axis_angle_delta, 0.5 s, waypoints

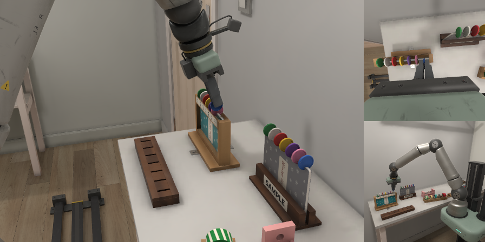R 389 -447 167, 0 -31 -95, -100 0 0, 3. Base. Camera -355 -192 473, 89 -21 -41, -24 -97 -4

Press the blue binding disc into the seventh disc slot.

position: 0.1 -0.9 -0.4; rotation: -0.88 -0.46 0.07 0.3; gripper: 0.0
